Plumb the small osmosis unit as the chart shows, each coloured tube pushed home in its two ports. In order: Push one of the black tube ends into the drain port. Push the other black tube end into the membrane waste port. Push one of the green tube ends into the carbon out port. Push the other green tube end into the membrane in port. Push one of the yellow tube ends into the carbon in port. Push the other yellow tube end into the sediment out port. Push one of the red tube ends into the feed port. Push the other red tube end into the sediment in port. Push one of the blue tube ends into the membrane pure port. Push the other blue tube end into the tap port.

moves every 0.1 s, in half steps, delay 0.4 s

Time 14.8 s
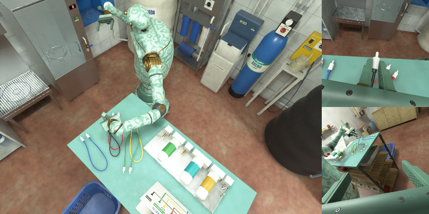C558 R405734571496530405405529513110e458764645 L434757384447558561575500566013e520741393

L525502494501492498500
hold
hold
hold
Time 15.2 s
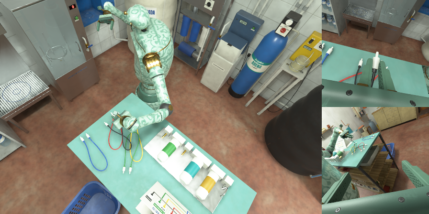C558 R405734571496530405405529513110e458764645 L448753385439559553562495578013e531749399

L512498499
L528498497498498499500
L550498496
L572498493498496499500
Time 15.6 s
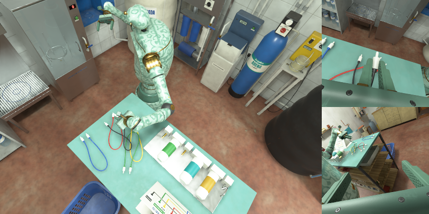C558 R405734571496530405405529513110e458765645 L452753384438559551560494580013e534751401

L590498491496496499500
L600496488496496499500
L604496487495496497500
L606496487495496497500
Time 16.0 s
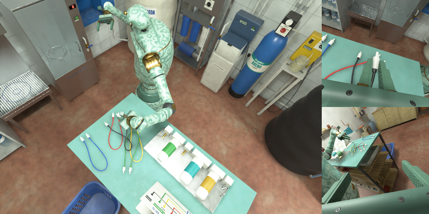C558 R405734571496530405405530513110e458765645 L458753383437560550559494581013e537751403

L606496489495496497500
L606498489495494497500
L605500493497488497500e552480545
L604502498497482497500e550488554
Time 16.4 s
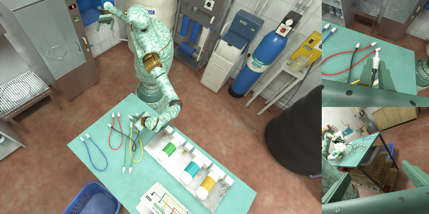C558 R405734571496530405405529513110e458765645 L479752381435562545555497583013e549750410

L606504503497474497500e550492562
L605506508499466494500e545500569
L604508512499462494500e540504573
L604510512499460494500e535506576
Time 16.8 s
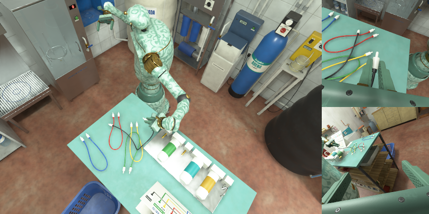C558 R405734571496530405405529513110e458765645 L502752378434564539550499587013e562745419

L602512513500458492500e528506574
L596514514500458492500e519512571
L582522515501454494500e508528566
L563534516501452494500
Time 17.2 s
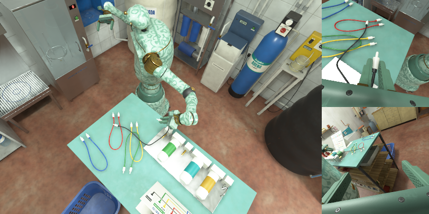C558 R405734571496530405405529513110e458764645 L525753380429567521528499596013e572745434

L539548517502448493500
L521556520502444493500
L513562520502442493500e451586561
L511564520502444493500e444580557
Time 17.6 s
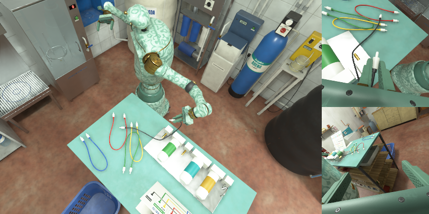C558 R405734571496530405405529513110e458764645 L545756383429570497494499600013e576749449

L506564515503450495500e447564552
L502560508503460495500e456544548
L496552501503474497500e464532531
L493542496501484498500e476520520
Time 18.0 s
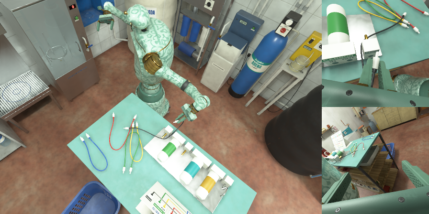C558 R405734571496530405405529514110e458764645 L551768387440574469454499589013e569765464

L492530492e489508513
L494518493500498500500e498502507
L497508497e501500504
hold
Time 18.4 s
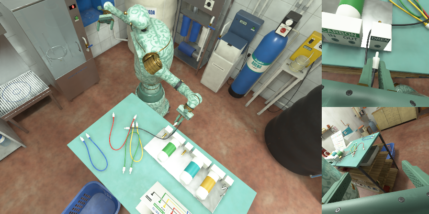C558 R405734571496530405405529513110e458764645 L552781389454576455429500571013e559776473

L500500500
hold
hold
L498502499
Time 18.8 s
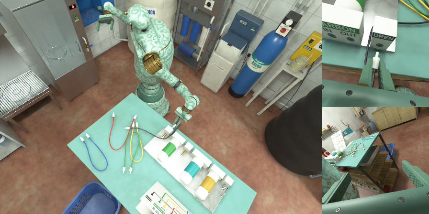C558 R405734571496530405405530513110e458765645 L550786388456577453427500568013e557777475

L495502495500498500500
L492502494
L493504496501498498500
L493504496
L493504496500498500500
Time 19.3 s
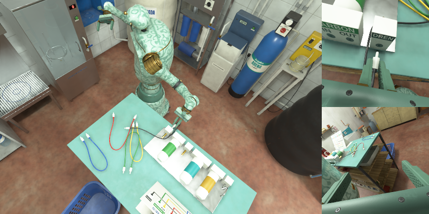C558 R405734571496530405405529513110e458765645 L550786388456577453427500568013e557777475

L492504494
L494504493500498500500
L494502493e506494501
L492500492e511490502
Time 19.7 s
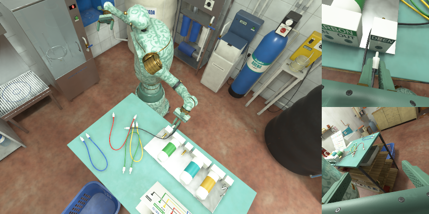C558 R405734571496530405405529513110e458765645 L548787387458577453426500567013e557778475

L492498492e505496497
L492498492
L491500490
L488500486
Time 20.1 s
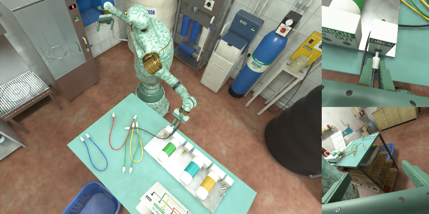C558 R405734571496530405405529513110e458765645 L547788385458578453425500566013e556778474

L486500483
L483502479
L500504498498500500500 B500500500
hold
